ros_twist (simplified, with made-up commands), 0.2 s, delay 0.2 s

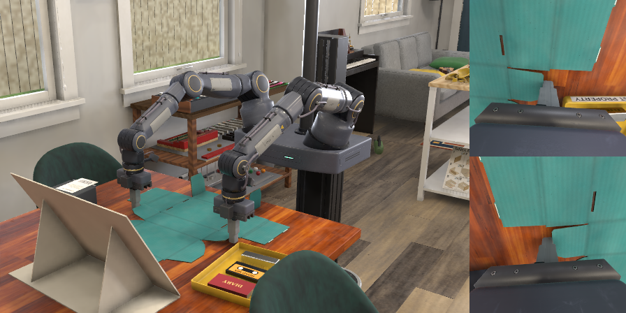R 668 -199 14, 0 0 -100, -6 100 0, 0. L 646 192 14, 0 0 -100, -6 100 0, 0. Base. Camera 1763 1095 734, -74 -60 -31, -63 78 0

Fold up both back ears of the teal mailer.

right_twist: {linear: {x: -0.002, y: 0.081, z: 0.098}, angular: {x: 0.00, y: 0.00, z: 0.00}}
right_gripper: {position: 0.000}
left_twist: {linear: {x: 0.006, y: -0.083, z: 0.097}, angular: {x: 0.00, y: 0.00, z: 0.00}}
left_gripper: {position: 0.000}
cmd_vel: {linear: {x: 0.000, y: 0.000}, angular: {z: 0.00}}
